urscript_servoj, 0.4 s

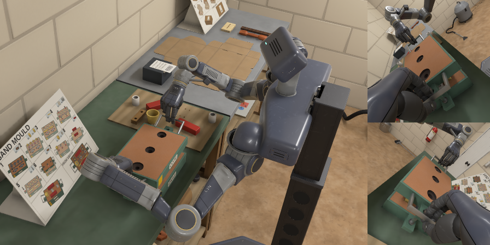R joints 33 60 -54 94 90 -88 -41, 453 -42 1000, 2 18 -98, -1 98 18, 0, tips 15 44 122, 24 54 125, 6 52 124, -10 43 56, -22 42 51. L joints 71 78 -67 71 118 -104 -82, 441 352 1005, 3 -16 -99, 1 99 -16, 0, tips 16 -40 124, 21 -55 125, 4 -54 126, -12 -58 121, -28 -54 109. Torso joints 550. Base. Camera -123 1276 2109, 29 -73 -61, -91 -42 7
servoj([0.5834, 1.0543, -0.9341, 1.6414, 1.5775, -1.5348, -0.7158]) # right
rq_move(255) # right
set_thumb([0.015, 0.044, 0.122]) # right
set_index([0.024, 0.054, 0.125]) # right
set_middle([0.006, 0.052, 0.124]) # right
set_ring([-0.010, 0.043, 0.056]) # right
set_little([-0.022, 0.042, 0.051]) # right
servoj([1.2316, 1.3615, -1.1732, 1.2474, 2.0671, -1.8102, -1.4297]) # left
rq_move(255) # left
set_thumb([0.016, -0.040, 0.124]) # left
set_index([0.021, -0.055, 0.125]) # left
set_middle([0.004, -0.054, 0.126]) # left
set_ring([-0.012, -0.058, 0.121]) # left
set_little([-0.028, -0.054, 0.109]) # left
set_torso([0.550])
set_base([0.000, 0.000, 0.0000])

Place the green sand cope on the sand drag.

servoj([0.5923, 1.0380, -0.9413, 1.6498, 1.5688, -1.5306, -0.7276]) # right
set_thumb([0.019, 0.079, 0.101]) # right
set_index([0.018, 0.031, 0.113]) # right
set_middle([0.005, 0.035, 0.113]) # right
set_ring([-0.010, 0.043, 0.055]) # right
set_little([-0.021, 0.042, 0.051]) # right
servoj([1.2407, 1.3533, -1.1874, 1.2544, 2.0631, -1.7951, -1.4356]) # left
set_thumb([0.021, -0.080, 0.099]) # left
set_index([0.019, -0.031, 0.113]) # left
set_middle([0.005, -0.044, 0.120]) # left
set_ring([-0.012, -0.053, 0.119]) # left
set_little([-0.025, -0.050, 0.108]) # left
set_torso([0.551])
set_base([0.000, 0.000, -0.0003])
